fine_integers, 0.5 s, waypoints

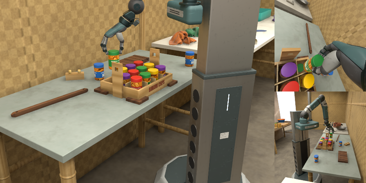R 139 463 198, 0 -1 -100, 19 98 -1, 47, tips 15 15 124, 21 77 125, 4 78 125. Base. Camera -1285 777 572, 89 -27 -37, -29 -96 -1
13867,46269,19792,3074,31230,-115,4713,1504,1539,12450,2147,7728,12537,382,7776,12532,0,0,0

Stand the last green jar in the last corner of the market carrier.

12930,46858,16616,2784,31255,35,3193,1523,2577,12334,2036,7042,12459,397,7385,12440,-1,0,-5
